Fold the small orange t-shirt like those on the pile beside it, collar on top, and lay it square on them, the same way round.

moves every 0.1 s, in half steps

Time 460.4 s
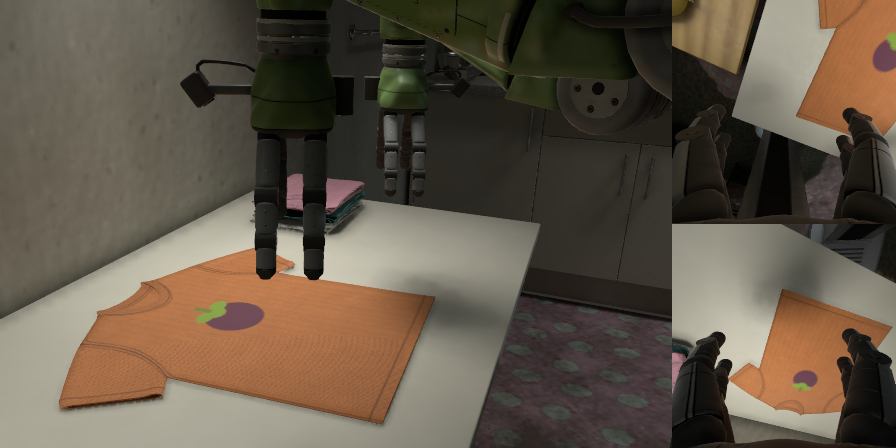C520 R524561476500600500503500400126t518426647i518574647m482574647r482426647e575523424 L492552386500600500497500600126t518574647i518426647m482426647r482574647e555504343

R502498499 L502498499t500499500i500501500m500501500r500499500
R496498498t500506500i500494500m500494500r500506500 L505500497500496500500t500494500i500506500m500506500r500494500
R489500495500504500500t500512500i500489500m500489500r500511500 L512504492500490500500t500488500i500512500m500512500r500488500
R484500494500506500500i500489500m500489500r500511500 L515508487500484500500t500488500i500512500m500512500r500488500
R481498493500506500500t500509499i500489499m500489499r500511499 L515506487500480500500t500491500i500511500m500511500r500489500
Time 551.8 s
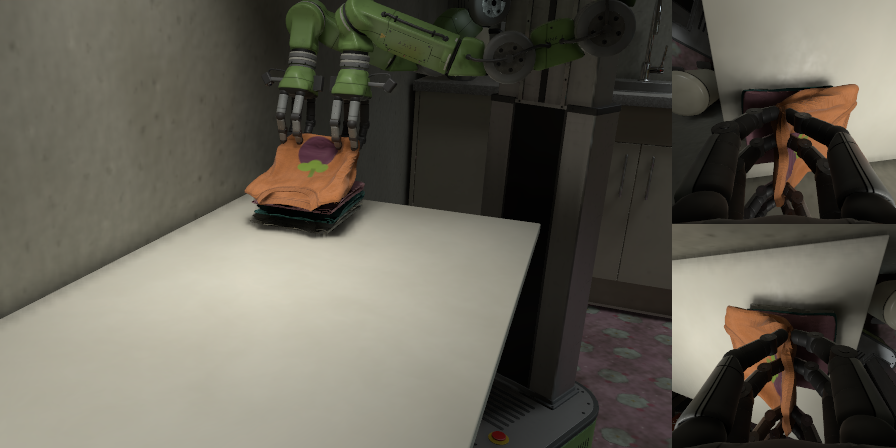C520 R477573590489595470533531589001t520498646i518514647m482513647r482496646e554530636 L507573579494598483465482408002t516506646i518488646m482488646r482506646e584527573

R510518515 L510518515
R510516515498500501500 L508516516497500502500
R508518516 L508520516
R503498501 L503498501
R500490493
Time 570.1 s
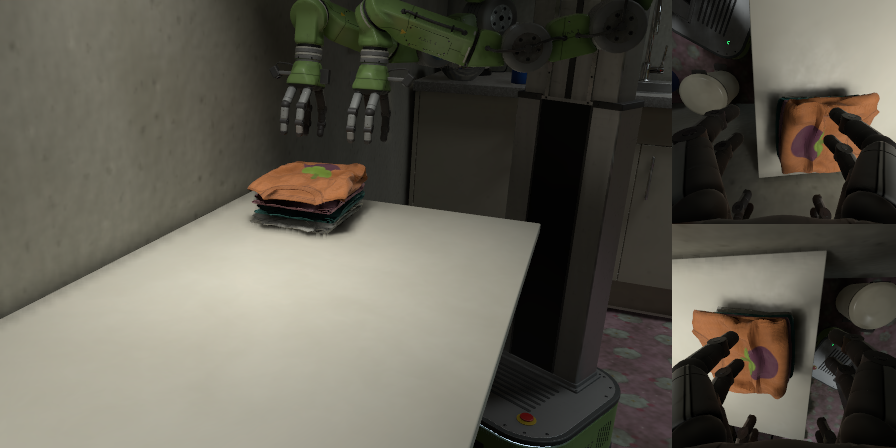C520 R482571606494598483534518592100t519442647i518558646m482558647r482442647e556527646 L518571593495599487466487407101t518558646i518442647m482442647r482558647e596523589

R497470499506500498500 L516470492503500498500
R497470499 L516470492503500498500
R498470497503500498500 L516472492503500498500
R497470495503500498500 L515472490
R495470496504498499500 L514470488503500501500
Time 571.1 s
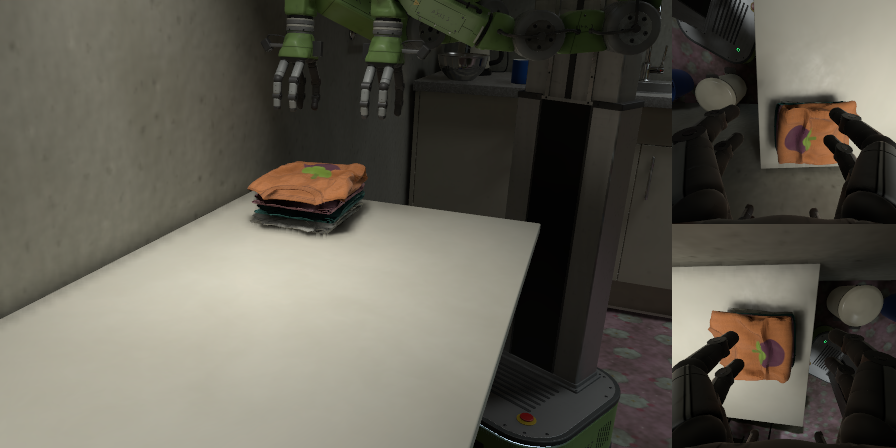C520 R478556605496599489534511593100t519442647i518558646m482558647r482442647e548517642 L524556587497600493466492406101t518558646i518442647m482442647r482558647e600517586

hold
R503498501
hold
Rt500503500i500496500m500497500r500503500 L503500501t500497501i500502500m500503500r500498500
R502504492t500508500i500491500m500492500r500508500 L494506495t500491501i500508500m500508500r500492500
R500512483503500501500t500512500i500487500m500488500r500512500 L485512488502500499500t500488500i500511500m500512500r500489500
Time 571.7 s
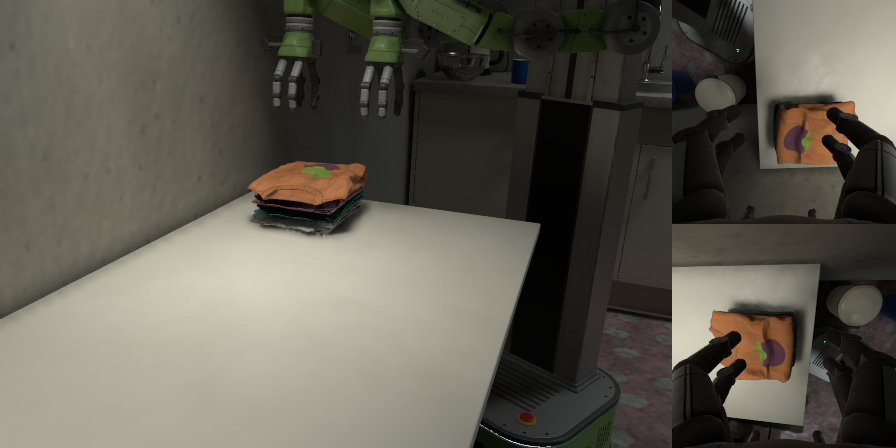C520 R478557604497599490534511593090t519446647i518553646m482554647r482446647e548516641 L523557587497600492466492406091t518553647i518446647m482447647r482554647e599517586

R499518477504500499500i500487500m500488500r500512500 L478516486i500511500m500512500r500488500
R499520474t500506500i500487500m500488500r500512500 L474520484502500499500t500494500i500512500m500512500r500488500
R499522474503500498500t500504500i500489500m500488500r500512500 L473522482503500501500t500496500i500512500m500512500r500488500
R501524473504500499500t500505500i500495500m500495500r500505500 L473524482503500501500t500496500i500511500m500505500r500490500
R500524471504500499500t500507500i500495500m500495500r500505500 L473526482503500501500t500494500i500505500m500505500r500495500
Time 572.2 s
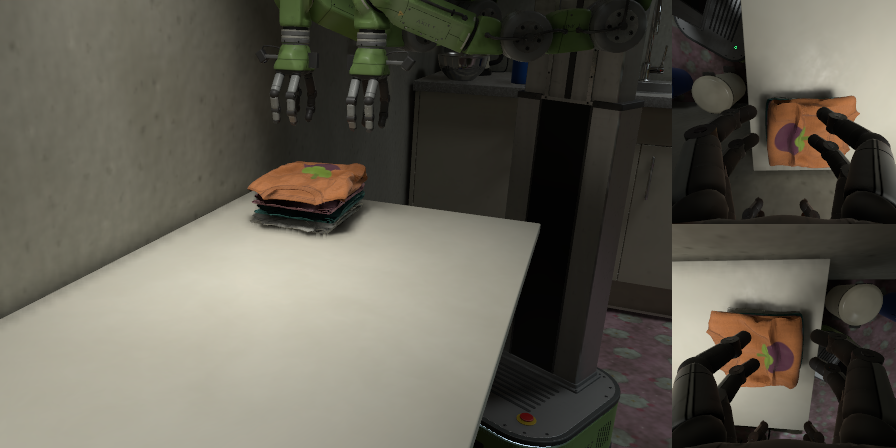C520 R477563597498600494535506594064t519457647i518538646m482539647r482461647e545518637 L516563583499600495465495406065t518543647i518463647m482462647r482537647e593517584

R500528471504500499500t500508500m500496500r500504500 L472528483504500499500t500492500i500503500m500503500r500497500
R499530474504500499500t500505500 L472530483t500495500
R500532476504500499500t500501500i500499500m500499500r500501500 L474532484503500501500t500495500
R500532478504500499500t500506499i500490499m500490499r500510499 L481534486504500499500t500495499i500510498m500509498r500490498
R500532483504500499500t500502500i500500501m500499500r500501500 L483532490t500498500i500501500m500501500r500499500
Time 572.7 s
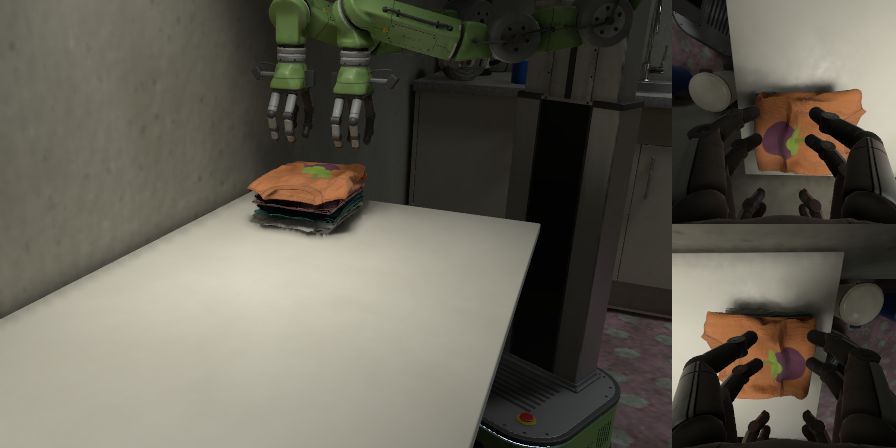C520 R476572591499600499535502594050t519465646i518531646m482532646r482468646e542519633 L509572579501600498465499406050t518534646i518468646m482468646r482532646e586518581

R503534486504500499500t500506499i500493499m500492499r500508499 L487532492503500501500m500499500r500501500
R503532491t500499500i500505500m500504500r500496500 L491534494
R503532493 L495534496
R504530495t500498501i500505501 L496532498
R502528496 L496528498
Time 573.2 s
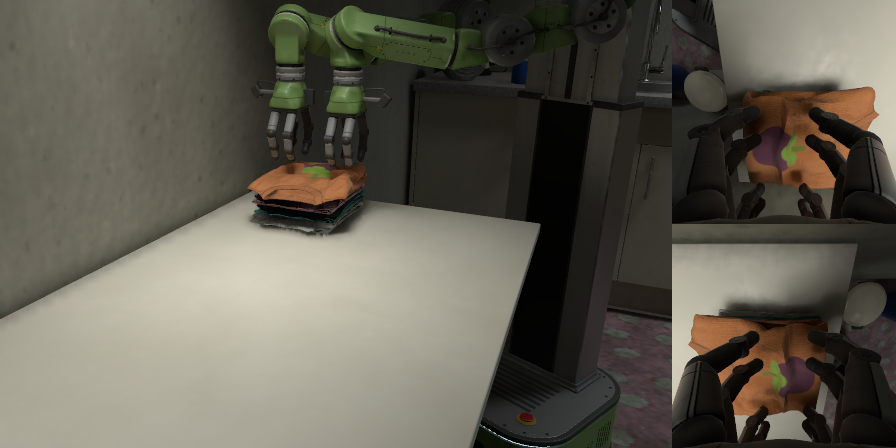C520 R476580589500600500535500594053t519465646i518535646m482534646r482466646e541522631 L506581577501600499465499406054t518535647i518466647m482465646r482535646e583519580

R502528496 L497528499
R503526498 L499526498501500502500
R504522499 L500522500
R503520501 L502518499
R503516501 L503516501
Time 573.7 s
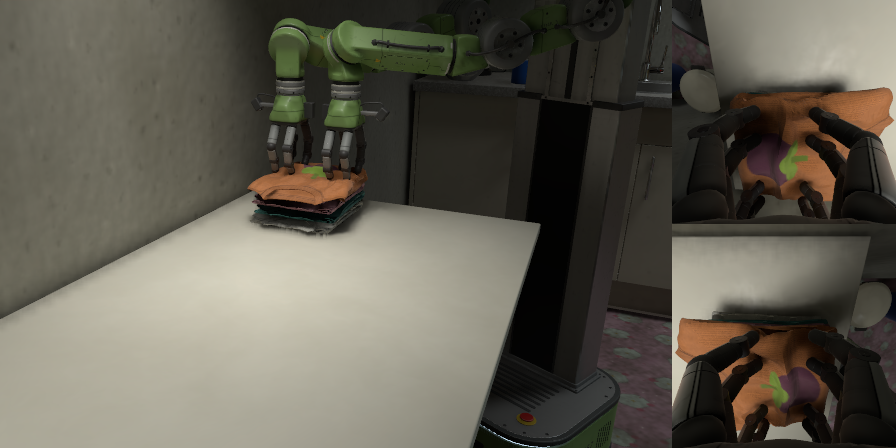C520 R476587588500600500535500594054t519465647i518535647m482535646r482466646e541525631 L505587577501600500465500406054t518535647i518466647m482465646r482535646e582521580

R503510501 L503510501
hold
hold
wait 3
R502500499
R502502499 L502500499
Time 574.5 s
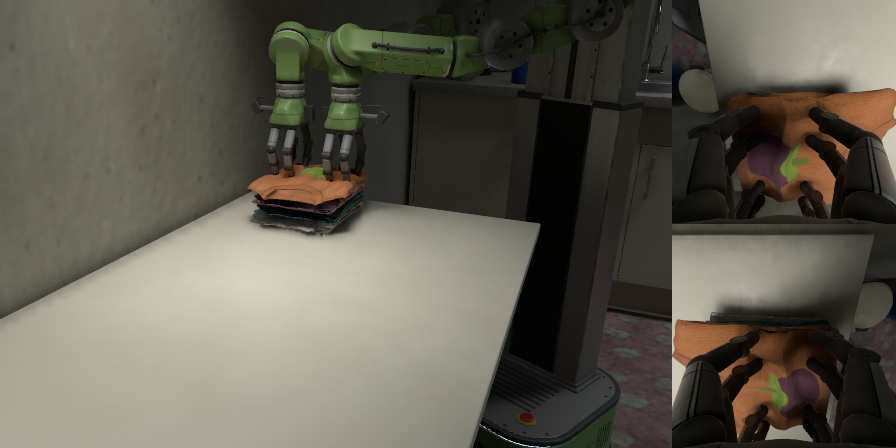C520 R476588588500600500535500594054t519465647i518535647m482535646r482465646e541526631 L505588577500600500465500406054t518535647i518465647m482465646r482535646e582521580

R503504501 L502502499
R503504501
R503504501
R503504501 L504500499
R503504501 L504502499
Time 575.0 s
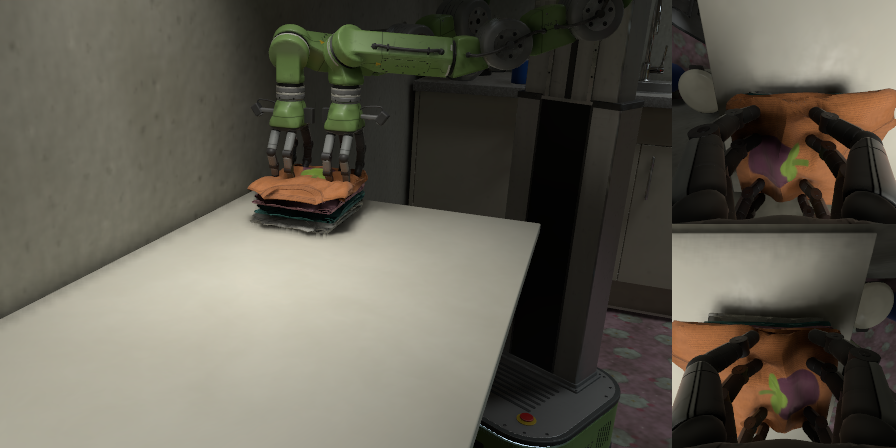C520 R476589588500600500535500594054t519465647i518535647m482535646r482465646e541526631 L505589577500600500465500406054t518535647i518465647m482465646r482535646e582521580

R503504501m500500501r500499501 L503504501
R503504501
R503504501 L503504501
R503506501t500499499m500501500
Li500499500
hold
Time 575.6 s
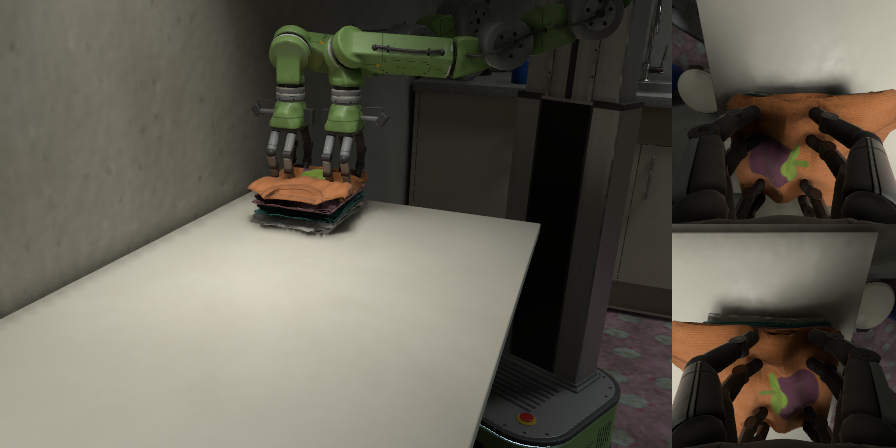C520 R476590588500600500535500594055t519465646i518535647m482535646r482465647e541526631 L505589577500600500465500406054t518535647i518465647m482465646r482535646e582521580

Ri500499499
hold
Rt500500501m500501501
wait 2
Rt499500500
Rt499498500i500503500m500503500r500496500 Lt500502500i500497499m500497500r500503500
R504504502t499491500i500510501m500510500r500489500 L504502502t500509500i500490499m500490500r500509500
R505504504t500484500i500516501m500518500r500482500 L505502504t501517500i500483499m500483500r500517500
R506504505t500481499m500522499r500479499 L506502505t501520500i500480500m500480500r500519500
R506504508t501485499i500511500m500521499r500481499 L504500507t500517499i500483499m500483499r500517499
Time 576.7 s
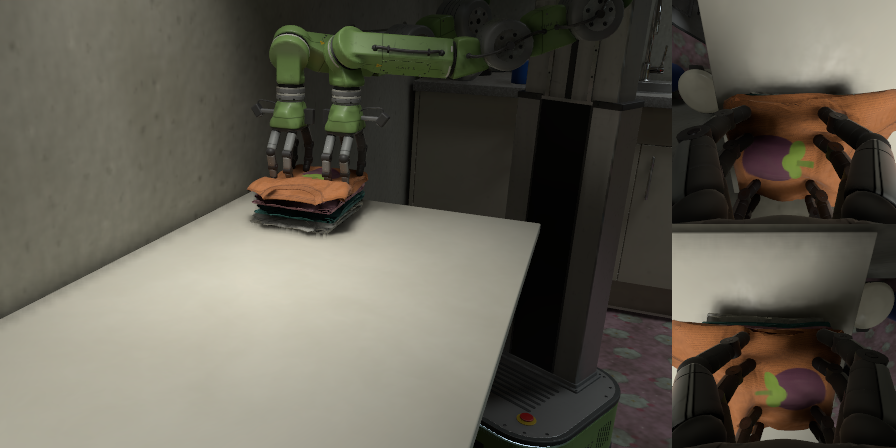C520 R476590589500600500535500594080t518451647i518547647m482545647r482454647e541526631 L505589578500600500465500406080t519548647i518453646m482453647r482548647e583521580

R506504508t501490499i500507499m500517499r500484498 L504500507i500487499m500487499r500512499
R506504508m500514499 L504502507
R506504508t500499500i500502499r500494499 L506502505t500498500i500497500m500497500r500503500
R507504510t500509501i500496500m500498500r500505501 L506500505t500486501i500513501m500515501r500486501
R507504510t500518501i500485501m500484500r500519502 L506500505t500475499i500529498m500532499r500470499
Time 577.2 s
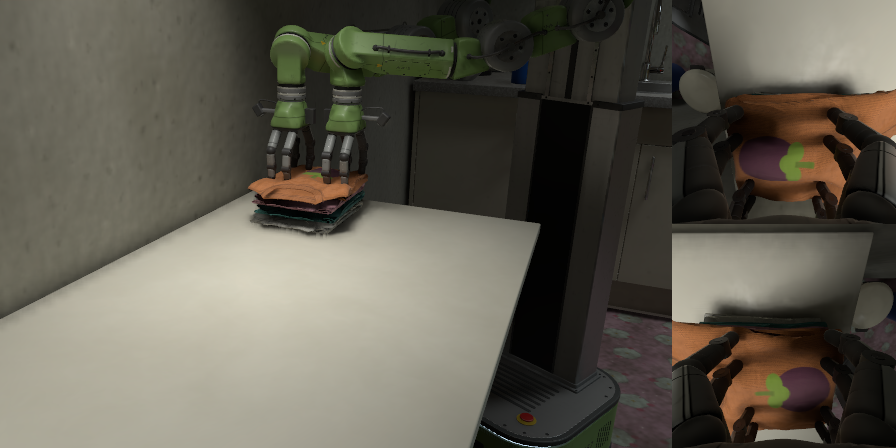C520 R477590590500600500535500594092t519444646i518552646m482552646r482441645e542527632 L506589579500600500465500406089t519553646i518449646m482443646r482555646e583522581

R507504510t500526499i500471498m500470497r500533500 L506500505t500466496i500544492m500547493r500454493
R506504508t500530496i500461493m500459492r500544494 L506500505t500469494i500541489m500543490r500458490
R506504505t500520496i500473494m500471494r500532495 L504500507t500482496i500523494m500524494r500477494
R505502504t500515497i500483496m500482496r500521495 Lt500486498i500511499m500511498r500489498
R504500502t500509500i500496501m500495501r500506500 Lt500494501i500500504m500501502r500499502
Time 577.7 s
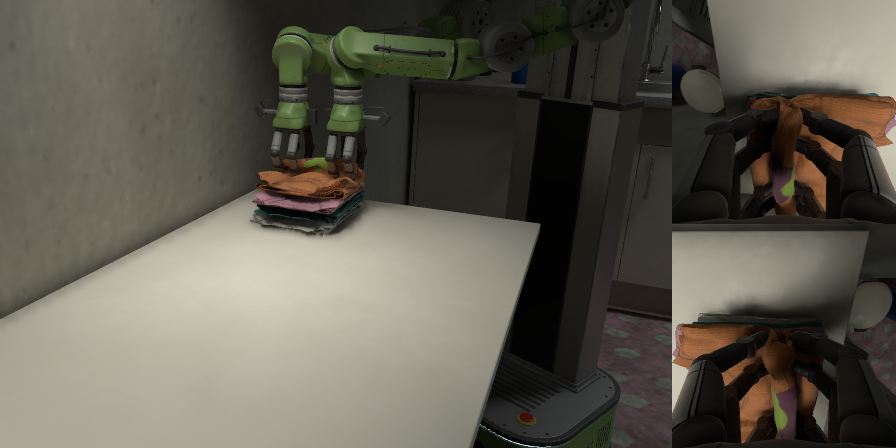C520 R478590591500600500535500594020t519478643i518515641m482514641r482483642e543528633 L506589581500600500465500406012t519518642i518490640m482487641r482513641e584522582

Rt500505501i500502502m500500502r500500501 Lt500496502i500497504m500498503r500502503
Rt500502502i500504503m500502503r500497502
Ri500504502r500497502 Lt500499501i500498502m500498502r500503502
Rt500500501i500503502m500502502r500497502 Lm500498501
Rt500500501i500503502m500502502r500497502 Li500498501m500498501r500503501
Rm500503502r500497502 Li500499501m500498501r500502501
Lt500500501i500498501m500498501r500503501
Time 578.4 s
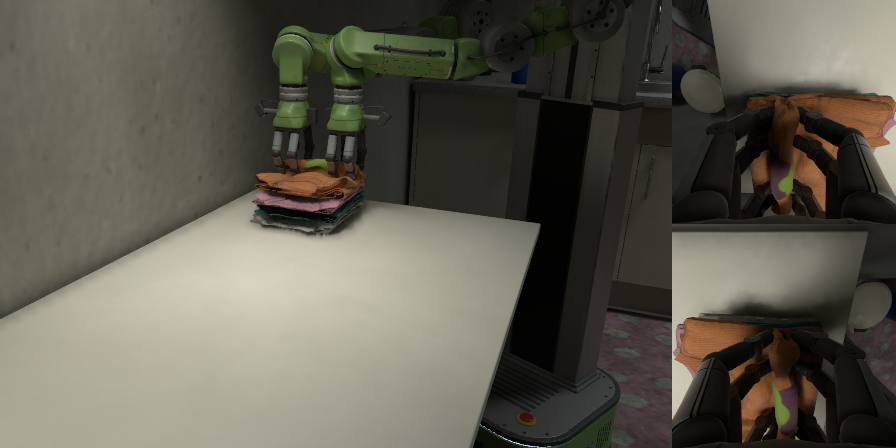C520 R478590592500600500535500594021t519482646i518519646m482516645r482481645e543527633 L506589581500600500465500406017t519517646i518484646m482482645r482518645e584522582

Rm500502501 Lm500498501
Lm500498501
Lr500501501
Rr500497501 Lt500499500
Ri500501500m500502501
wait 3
R503500501 L504500499
R503496501t500499500m500503501 L504498499t500501500i500499500
R503494501m500504501r500498501 L503496501t500502500i500497500
R503494501t500498501i500500501r500499501 L503494501t500503500
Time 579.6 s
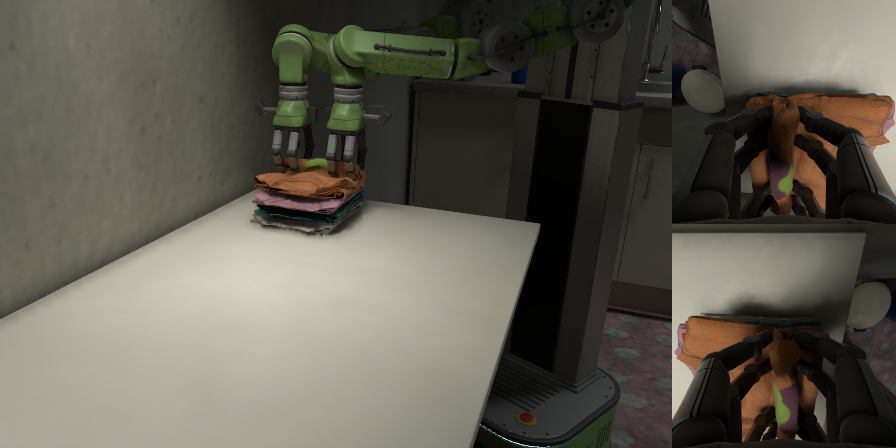C520 R478589592500600500535500594023t519481646i518520646m482518646r482480646e543527633 L506589581500600500465500406021t519518646i518482646m482481646r482519646e584522582

R503494501m500503501 Li500497501m500499501
Rm500503501r500500501 Lt500502500
hold
hold
L502498499
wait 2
R502498499t500499500i500501500m500502500r500498500 Lt500501500i500499500m500498500r500502500
R501498497t500493500i500507500m500509500r500491500 L503498498t500507500i500493500m500492500r500508500
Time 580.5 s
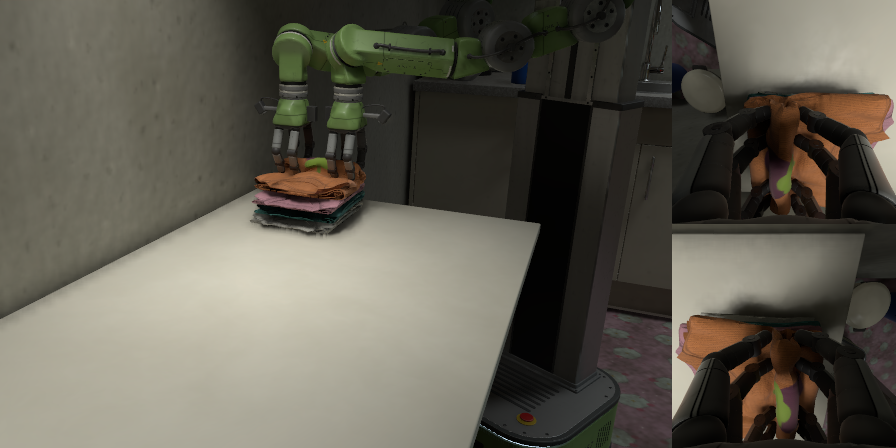C520 R477589592500600500535500594024t519480647i518520647m482521647r482480647e543527633 L506588581500600500465500406025t519521647i518480647m482480647r482520646e584522582

Rt500488500i500512500m500516500r500484500 L502498496t500512500i500487500m500487500r500513500
R502500496t500485500i500516500m500522500r500481500 Lt500515500i500485500m500485500r500516500
R502500496m500520499r500483499 L501500497
Rm500515499r500487499 L502500496
R502498499 L502498496
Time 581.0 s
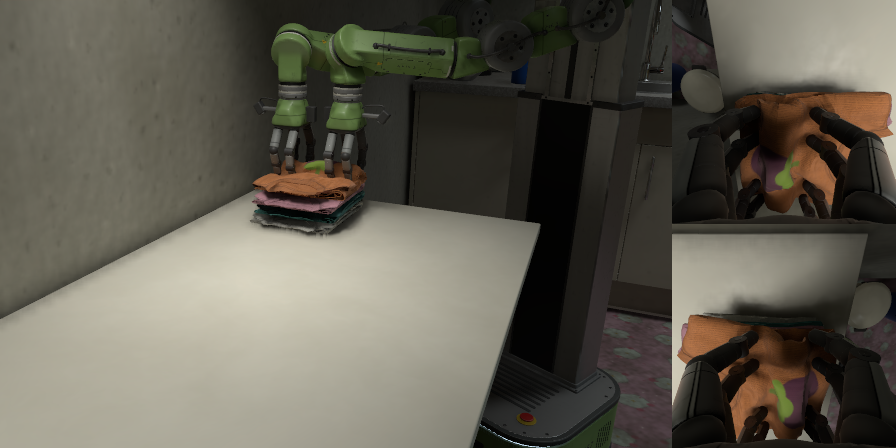C520 R477589591500600500535500594056t519464647i518536647m482543646r482460646e543527633 L506588580500600500465500406056t519536646i518465647m482465647r482536646e583522581

R502498496m500503499 L502498496
Rt500504499i500494499m500496500r500505500
R502498496t500510498i500485497m500484499r500516499 L502500496i500499500
Rt500517496i500476494m500474497r500526496
R501498497t500515497i500480495m500476497r500523496 L502498496
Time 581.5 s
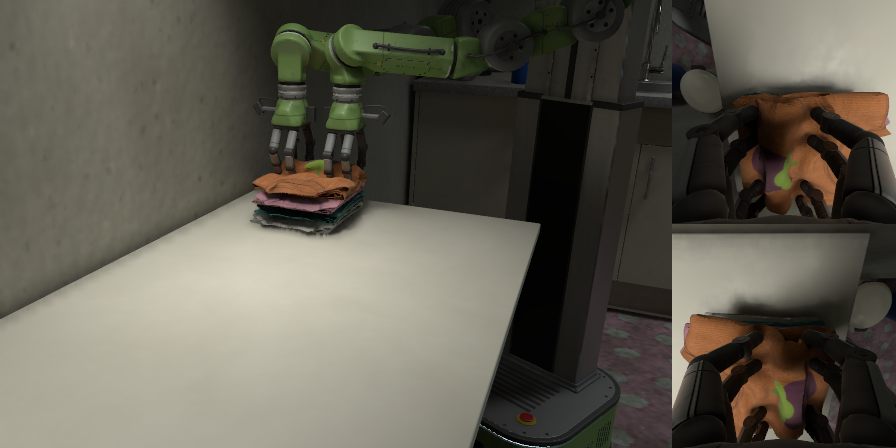C520 R477589590500600500535500594036t519473645i518525644m482534645r482469645e542527632 L506588579500600500465500406057t519537646i518464647m482463647r482537646e583522581

Rt500509499i500489498m500487499r500513498
Rt500504501i500497501m500496501r500503501
Ri500501503m500501502
R503498501t500501501i500502502m500502501r500498502
Rt500500501i500502502m500502501r500498502
Rm500502501r500498502
Rt500500501i500502501r500498501
Ri500501501
Rm500501501
hold
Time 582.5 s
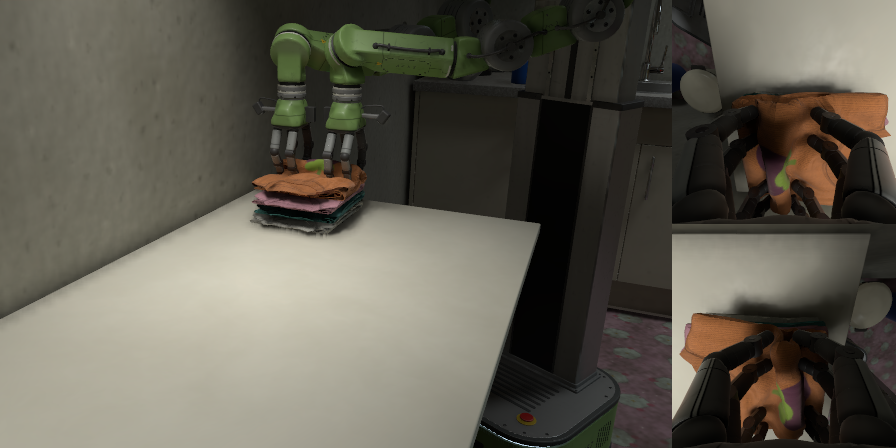C520 R477589590500600500535500594019t519482646i518518646m482525646r482478646e542526632 L506588579500600500465500406058t519537646i518463647m482463647r482537646e583522581

hold
Rm500501500
hold
Rr500499501
Ri500501501
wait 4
R503496501
R503494501
R503494501
hold
hold
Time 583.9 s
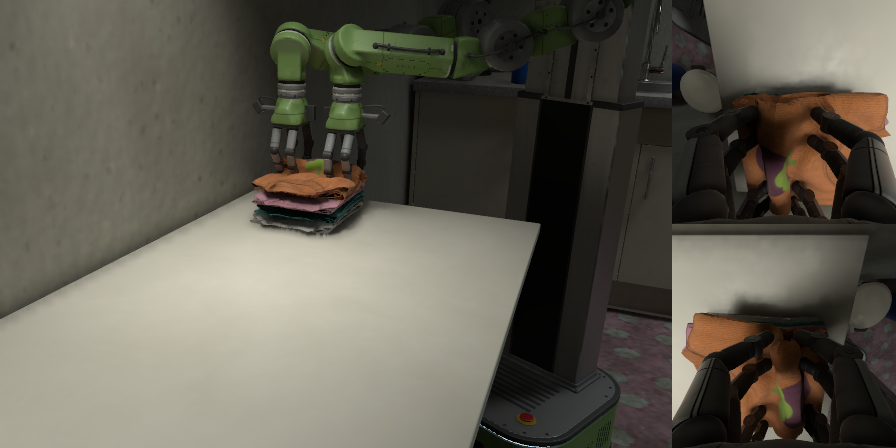C520 R477588590500600500535500594021t519482646i518519647m482525646r482478647e542526632 L506588579500600500465500406058t519537646i518463647m482463647r482537646e583522581

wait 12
Lt500502500i500498500m500498500r500502500
Rt500494501i500505500m500505500r500495500 Lt500508500i500492500m500492500r500508500
Rt500482502i500517501m500513501r500485501 Lt500509500i500491500m500491500r500509500
Rt500474501i500525500m500519500r500478500
Rt500478500i500523500m500517500r500481500
hold
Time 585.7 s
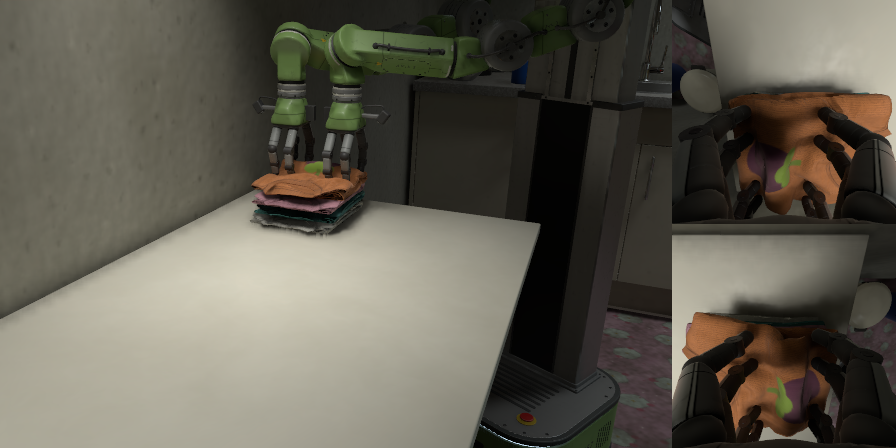C520 R477588590500600500535500594069t519457647i518542647m482543647r482458647e542526632 L506588579500600500465500406074t519545646i518455647m482455647r482545646e583522581

Ri500507499
Rm500502500
hold
hold
R503496501
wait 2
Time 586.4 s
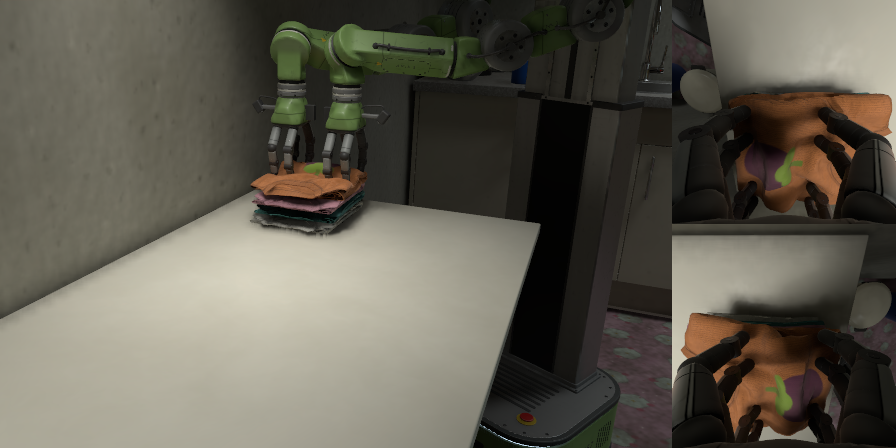C520 R477588590500600500535500594076t519454647i518546646m482546647r482455647e542526632 L506588579500600500465500406075t519545646i518455647m482454647r482546646e583522581

L503498501
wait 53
R503488501 L503488501
R504478499 L503480501
R503472501 L503472501
R503472501 L506470501
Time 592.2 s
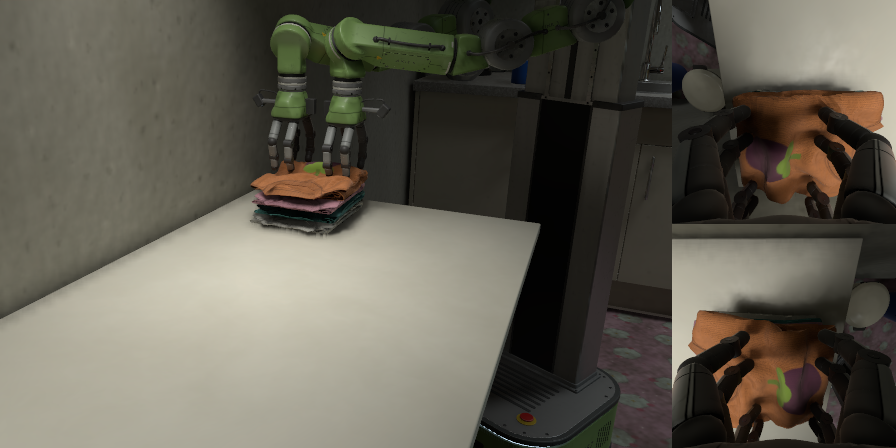C520 R477584590500600500535500594076t519454647i518546646m482546647r482455647e542525632 L506584579500600500465500406075t519546646i518455647m482454647r482546646e583521581

R503470501 L504468499
R504470499 L503470501
R503472501 L503474501
R503476501 L503478501
R503484501 L504486499
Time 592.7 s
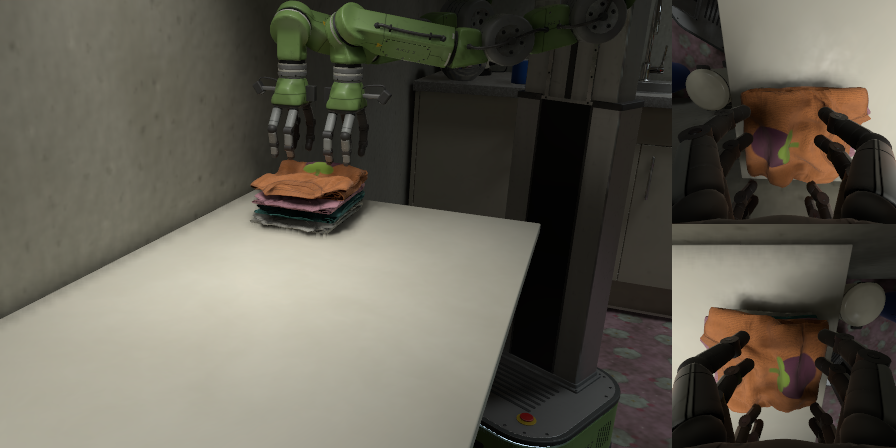C520 R477578590500600500535500594076t519454647i518546646m482546647r482455647e542523632 L506578579500600500465500406075t519546646i518455647m482454647r482546646e583519581

hold
hold
R502498499 L502498499
Rt500502500i500497500m500497500r500502500 Lt500497500i500503500m500502500r500497500
R502494496t500505500i500495500m500495500r500505500 L502494496498500501500t500495500i500505500m500504500r500495500
R500492493498500501500i500495500 L500492493t500495500r500495500
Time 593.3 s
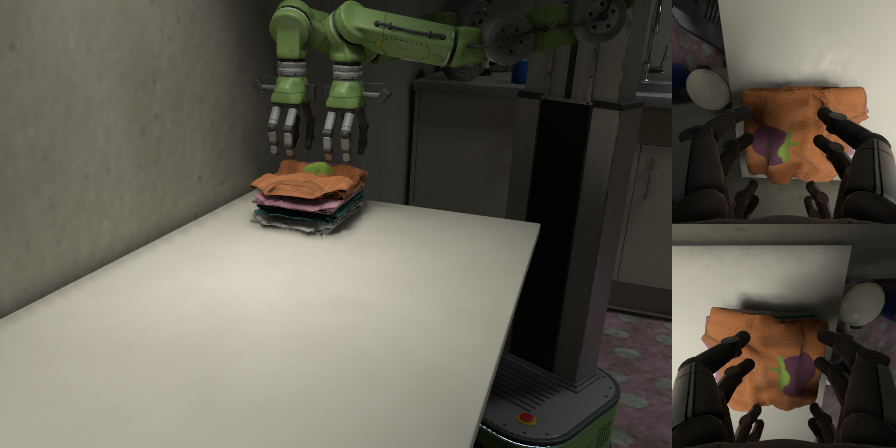C520 R477577590500600500535500594072t519456647i518544646m482544647r482456647e542522632 L506577579500600499465499406071t519543647i518456647m482456647r482544646e583519581

R498490489496500501500t500504500i500495500m500495500r500505500 L500490490497500502500t500495500i500505500m500505500r500495500
R499490488t500505500i500495500m500495500r500505500 L499492488t500495500i500505500m500505500r500495500
R499490488497500502500t500505500i500495500m500495500r500505500 L499492488496500501500t500495500i500505500m500505500r500495500
R499492488497500502500t500505500i500495500m500495500r500505500 L498490489t500495500i500505500m500505500r500495500
R499494488497500502500t500505500i500495500m500495500r500505500 L499492488497500502500t500495500i500505500m500505500r500495500
